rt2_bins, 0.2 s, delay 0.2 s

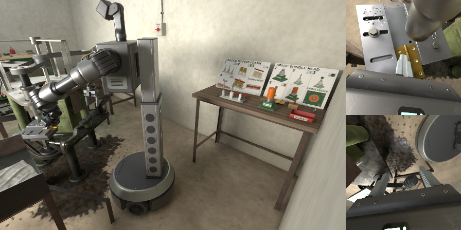R 415 -174 763, 3 14 -99, -98 19 0, 82. L 672 58 666, 63 -17 -76, -26 -97 0, 0. Base. Camera -328 1132 1330, 5 -90 -44, -100 -6 0

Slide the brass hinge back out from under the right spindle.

0 128 128 128 128 128 128 64 127 128 128 128 128 128 254 128 128 128
